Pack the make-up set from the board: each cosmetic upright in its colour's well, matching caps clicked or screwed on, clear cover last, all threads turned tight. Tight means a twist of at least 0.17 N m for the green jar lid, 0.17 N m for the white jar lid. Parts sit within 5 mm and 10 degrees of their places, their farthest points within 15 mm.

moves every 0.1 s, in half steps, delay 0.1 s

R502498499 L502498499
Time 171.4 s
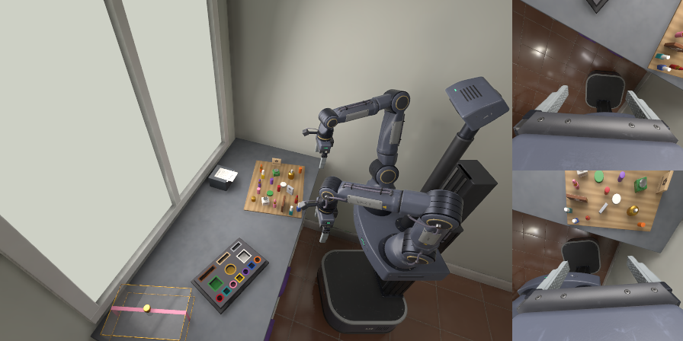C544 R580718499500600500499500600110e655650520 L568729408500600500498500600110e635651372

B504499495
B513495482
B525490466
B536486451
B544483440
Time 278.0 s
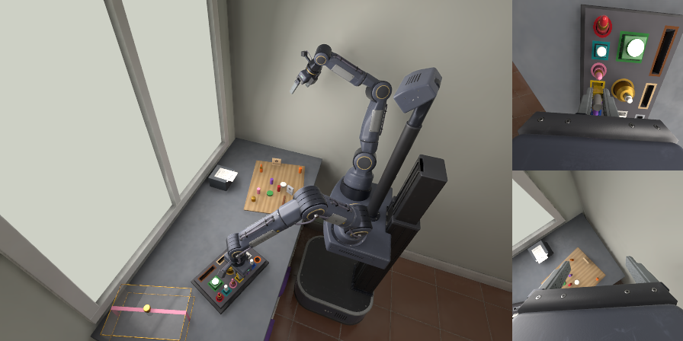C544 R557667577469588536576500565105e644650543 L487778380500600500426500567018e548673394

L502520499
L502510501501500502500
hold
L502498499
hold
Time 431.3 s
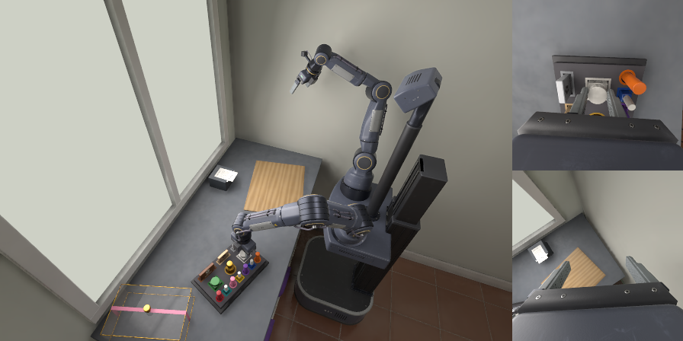C544 R557667577469588536576500565105e644650543 L491780406500600501564501423035e550674387

L500504500
L500504500500506500500
hold
hold
L500504500501500502511
hold
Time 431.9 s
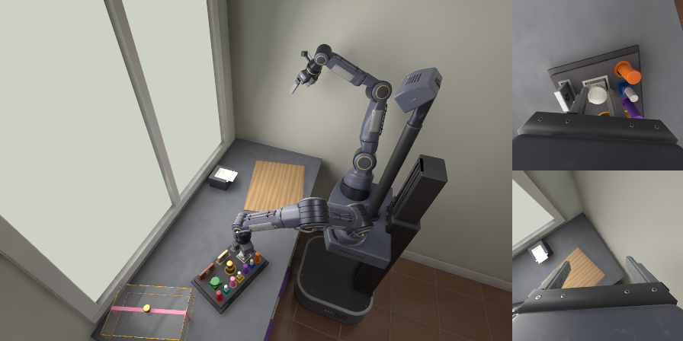C544 R557667577469588536576500565105e644650543 L491780406500600500548500412035e550675385

hold
hold
hold
L504494499
L502494499500494500500
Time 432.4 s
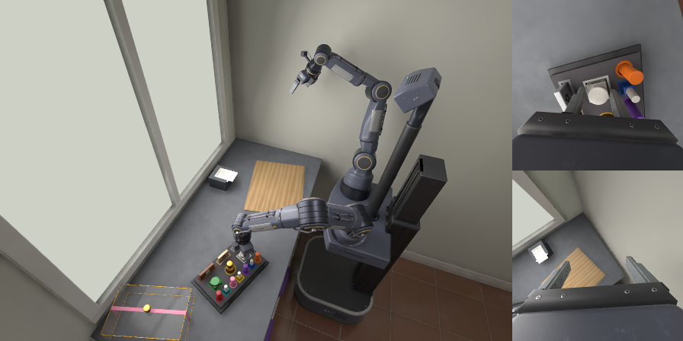C544 R557667577470588536576500565105e644650543 L491781406500600501548501412046e550676385

L502496499500470500500
L502498499500442500500
L502498501500418500500
L502498501500402500500
L502498499500396500500
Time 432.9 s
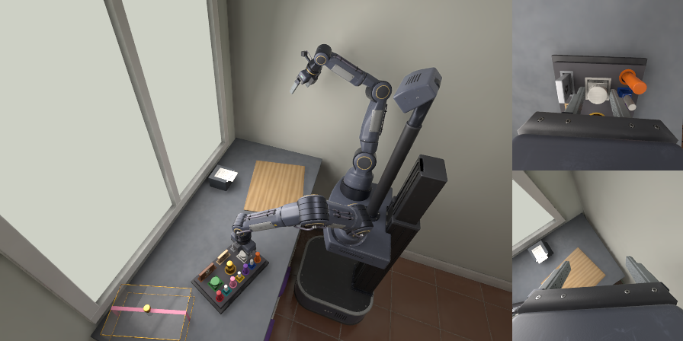C544 R557667577469588536576500565105e644650543 L491781406500600501577501436046e550674388

L502498499500392500500
L502498499500392500500
L502498499499394498500
L502498499499394498500
L501498502500396500500
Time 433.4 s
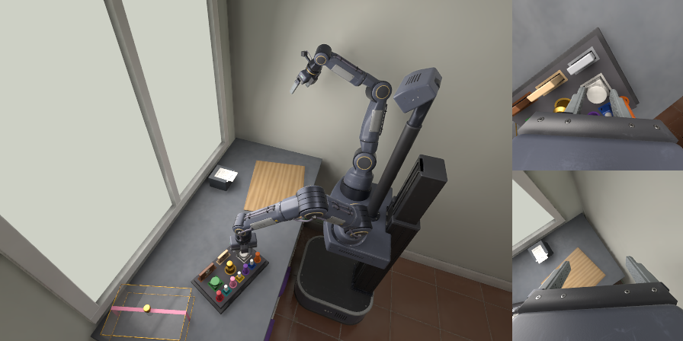C544 R557667577469588536576500565105e644650543 L491780406500600501596500528046e550671395

L500498500500396500500
L502498499500396500500
L502498499500394500500
L502498501500394500500
L502500499500394500500
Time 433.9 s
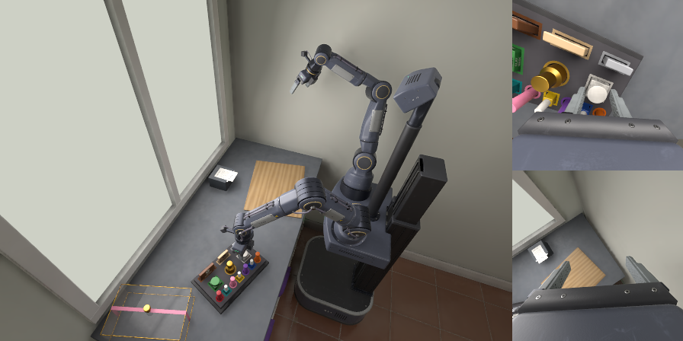C544 R557667577469588536576500565105e644650543 L491780406500600501532500595046e549669402

L502500499500394500500
L502500499500394500500
L502498499500396500500
L502498499500394500500
L502498499500396500500
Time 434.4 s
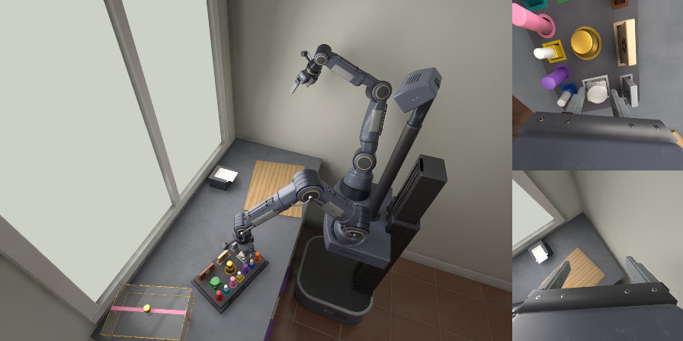C544 R557667577469588536576500565105e644650543 L491780406500600500440499580046e548668410

L502498499500396500500
L502498499502396499500
L502498499500394500500
L502500499500392500500
L502500501500394500500
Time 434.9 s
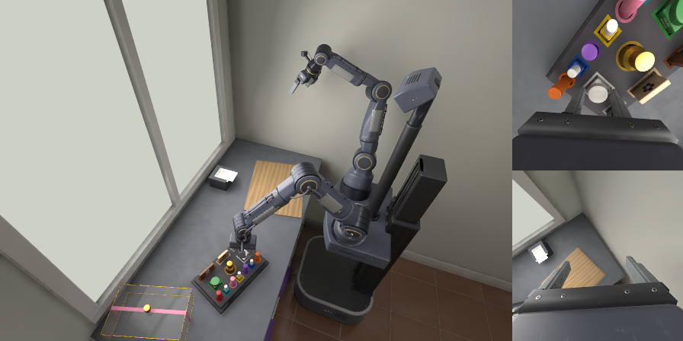C544 R557667577469588536576500565105e644650543 L491780406500600501400500497046e547669419

L502498499500394500500
L502498499500396500500
L502498499500404500500
L502498499500438500500
hold
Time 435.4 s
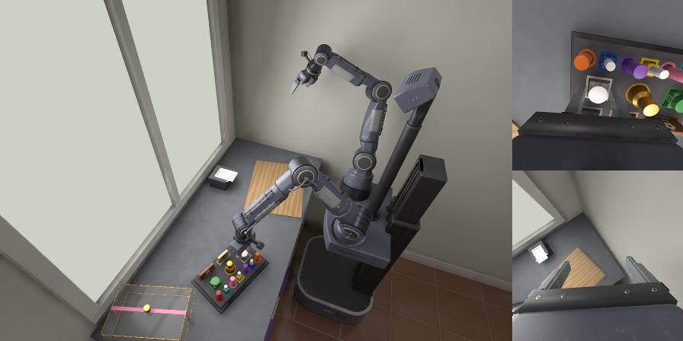C544 R557667577469588536576500565105e644650543 L491780406500600501445500417046e546671429

L502500499
hold
hold
hold
L502498499500500500486
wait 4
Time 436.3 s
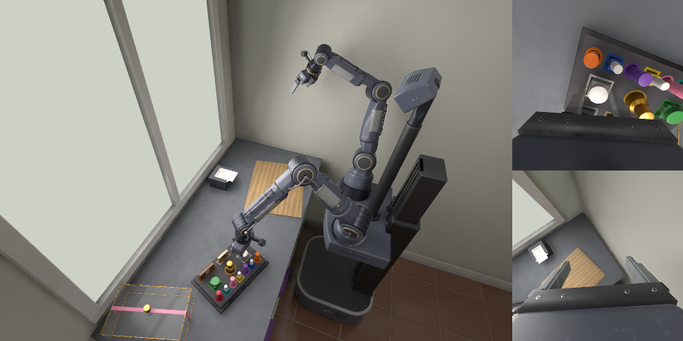C544 R557667577469588536576500565105e644650543 L491780406500600500454500411046e546672431

hold
L502500499
L502502499500500500496
L502504499500518500500
L502504499500548500500
L502504499500576500500
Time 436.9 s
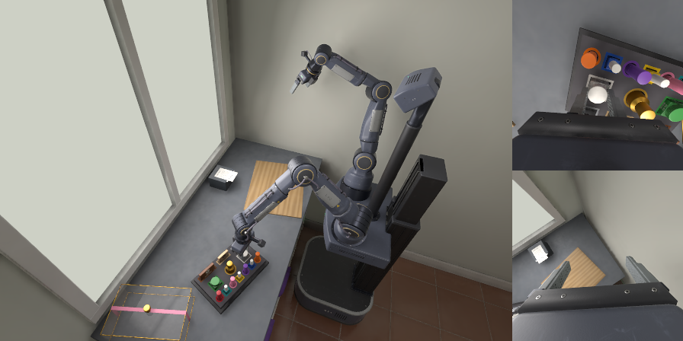C544 R557667577469588536576500565105e644650543 L491780406500600501446500416035e546671430

L502504499500598500500
L502504499501610502500
L502502499501616502500
L502502499500614500500
L502502499500612500500
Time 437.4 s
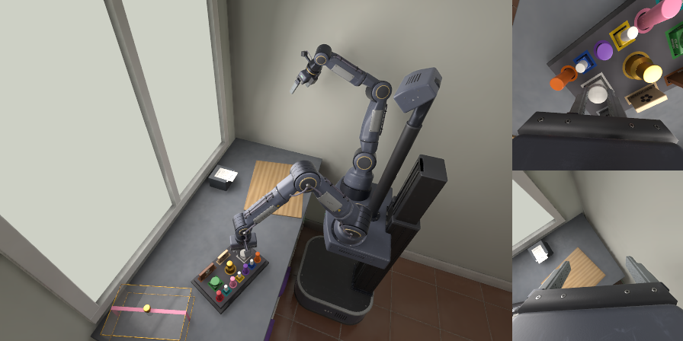C544 R557667577469588536576500565105e644650543 L491780406500600500400500492035e547669421

L502502499501614502500
L502502499501616502500
L502502501500612500500
L502502501500612500500
L502502501502612499500
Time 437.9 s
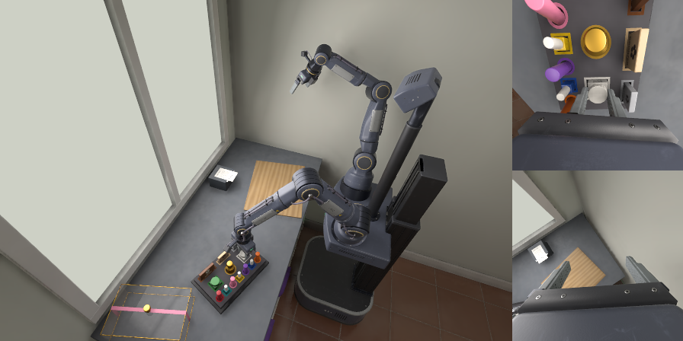C544 R557667577469588536576500565105e644650543 L491781406500600500441500581035e548669411

L502502499502614499500
L502502501500614500500
L502502501501612502500
L502502501502612499500
L502502499502614499500
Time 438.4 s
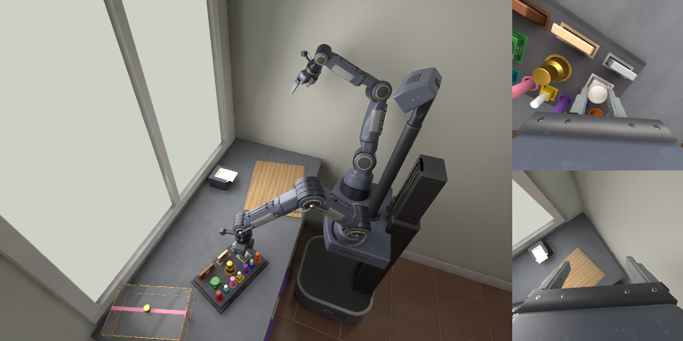C544 R557667577469588536576500565105e644650543 L491781406500600500538500592035e549669402

L502502499502612499500
L504500499501614502500
L504500499501614502500
L502500501500614500500
L502500501500612500500
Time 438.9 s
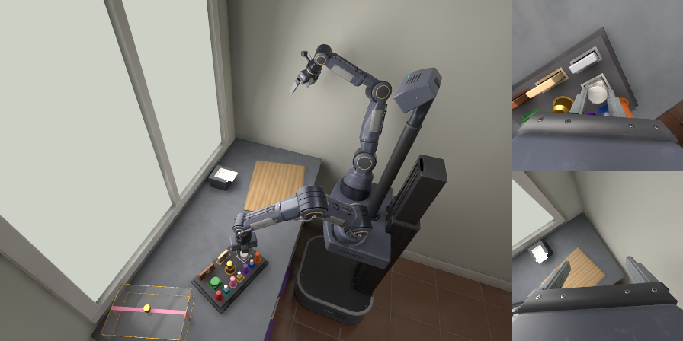C544 R557667577469588536576500565105e644650543 L491781406499600500599501515035e550671394

L502500501500612500500
L502500501500600500500
L502500501500580500500
L502500499500558500500
L500500500500536500500
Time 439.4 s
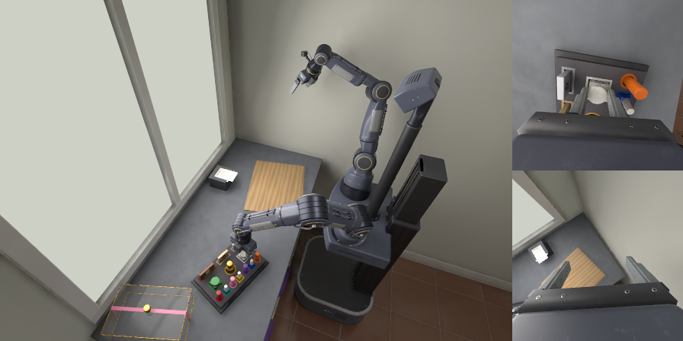C544 R557667577469588536576500565105e644650543 L491781406500600500577500436036e550674388

L500500500501522502500
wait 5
L502498501500502500490
hold
hold
hold
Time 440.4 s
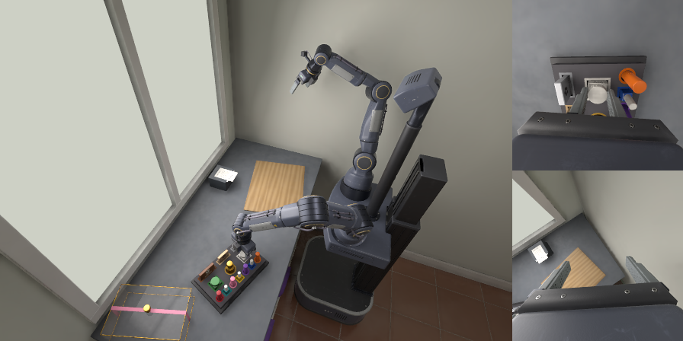C544 R557667577469588536576500565105e644650543 L491781406500600500568500426035e550675387

hold
hold
L502498501500510500500
L501498502500526500500
L500498500500536500500
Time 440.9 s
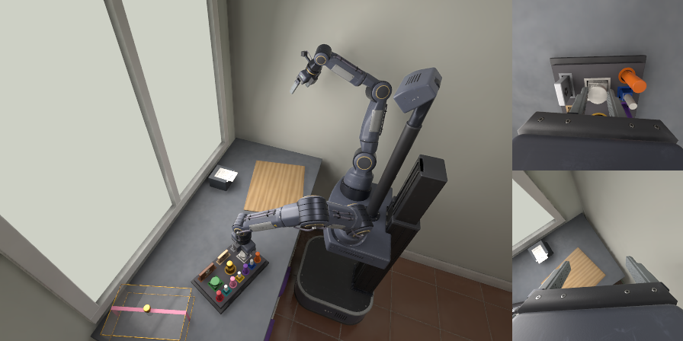C544 R557667577469588536576500565105e644650543 L491781406500600500565500424035e550675387

L500498500500536500500
L500498500501528502500
L501498502501518502500
hold
hold
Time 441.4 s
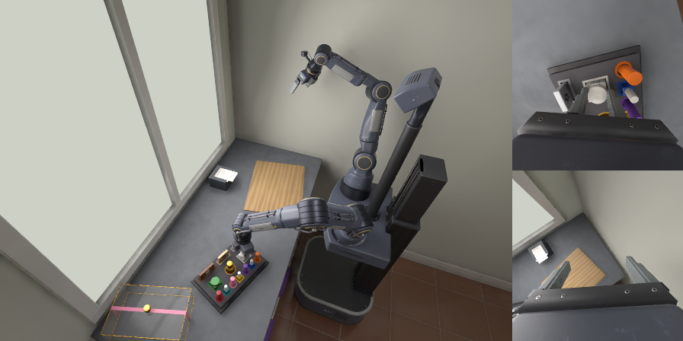C544 R557667577469588536576500565105e644650543 L491781406500600500549500413035e550675385

hold
hold
L501498502502506499512
hold
hold
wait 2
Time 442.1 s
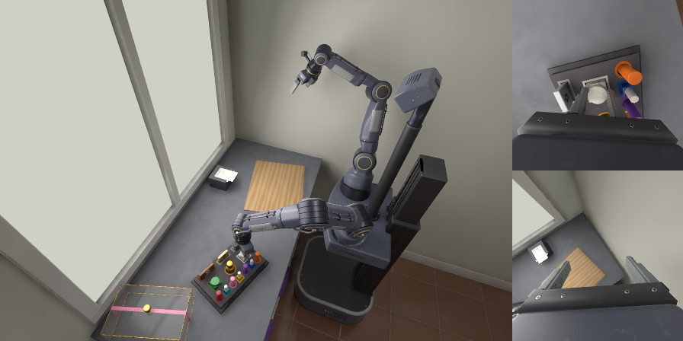C544 R557667577469588536576500565105e644650543 L491781406500600501548500413039e550676385

hold
L503484497500498500500
L502454499500492500500
L499430502503478497500
L495422504508456491500
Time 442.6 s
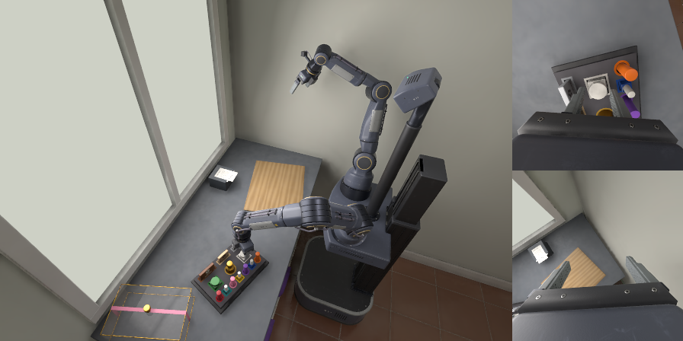C544 R557667577469588536576500565105e644650543 L491775406500600501551501414047e552674385

L487424506510442486500
L480430508511436488500
L470436511512436490500
L462442514514436491500
L453452517515436493500
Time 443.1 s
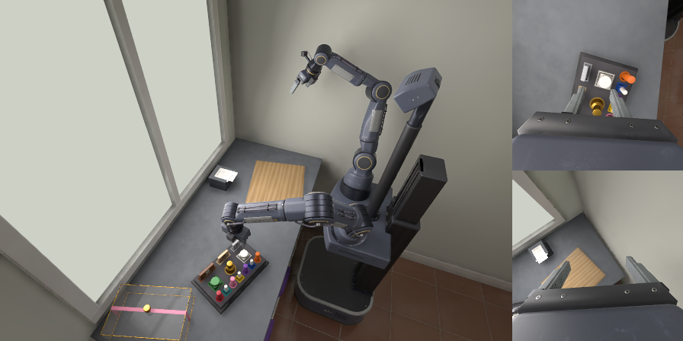C544 R557667577469588536576500565105e644650543 L485756409506599514588501453047e554671387

L443460520517434495500
L435470520518436497500
L431480519516436499500
L429488520515436502500
L427492520516436504500
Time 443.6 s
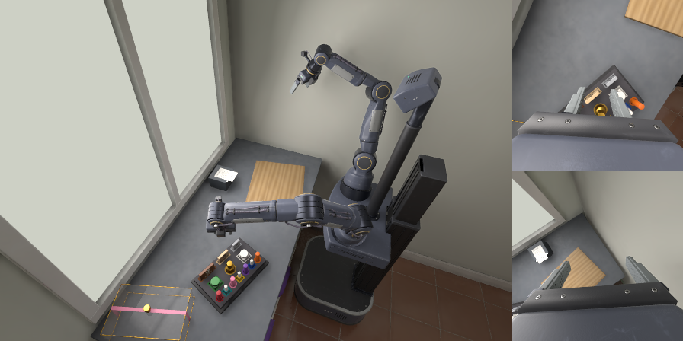C544 R557667577469588536576500565105e644650543 L468748414497595530599500511047e547676390

L424496519516434505500
L424498519515434508500
L424498517513434509500
L424500517514434510500
L427504514510442512500
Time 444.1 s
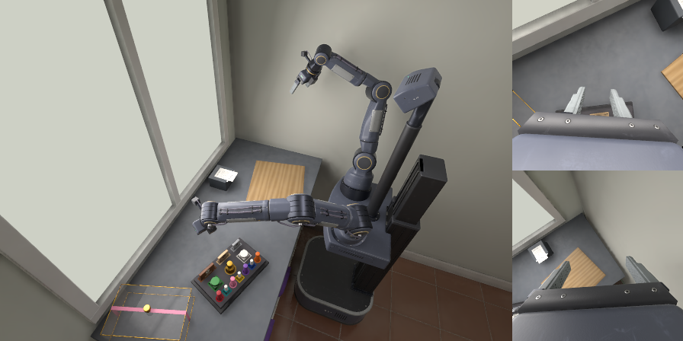C544 R557667577469588536576500565105e644650543 L447747418472590533576499565047e541681394

L427508514507454510500
L443510511504472507500
L466512506
L489506504
L500502500
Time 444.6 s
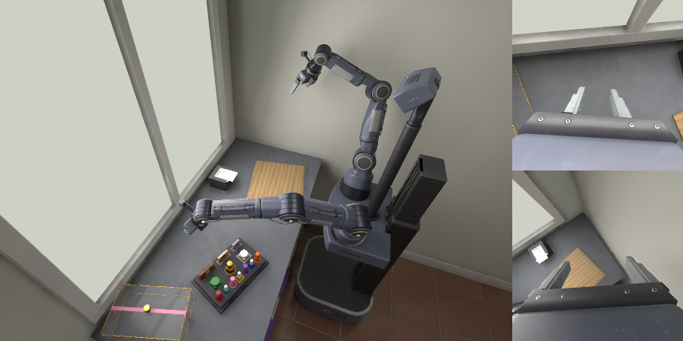C544 R557667577469588536576500565105e644650543 L433750421458586528554499584047e535688401

hold
L502498499500498500500
L502498499
hold
B500503501
B500510501
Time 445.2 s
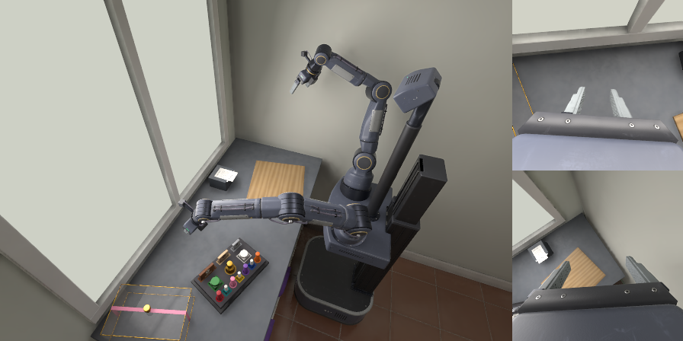C544 R557667577469588536576500565105e644650543 L432751421458586527553499585047e535688401

B500521500
B500533500
B500543501
B500552501
B500558501
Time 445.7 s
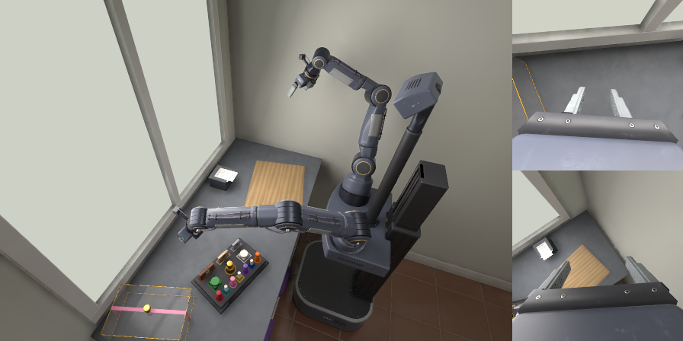C544 R552667565469588535576500565105e639650531 L428750409458586527553500585047e531688389

B500563501
B500567501
B500568500
B500568501
B499565501
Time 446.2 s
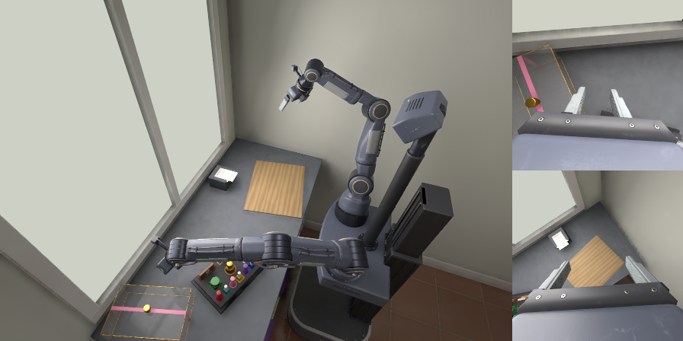C544 R540667533469588536576500565105e627650499 L417751376458586527553499585047e519688357

B499558501
B500553500
B500545501
B500536501
B500524500
